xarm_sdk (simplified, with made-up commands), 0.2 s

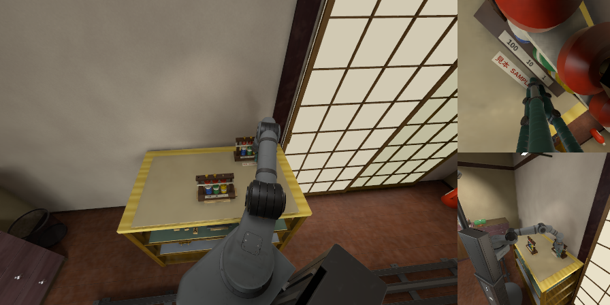R 460 -540 28, 7 -5 -100, 81 -58 9, 15. Base. Camera 2 116 866, 54 -46 -70, -65 -76 0
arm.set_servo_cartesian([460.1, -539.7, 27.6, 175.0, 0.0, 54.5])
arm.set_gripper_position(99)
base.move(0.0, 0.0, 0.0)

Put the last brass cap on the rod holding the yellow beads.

arm.set_servo_cartesian([459.8, -535.5, 49.6, 175.0, 0.0, 54.5])
arm.set_gripper_position(1)
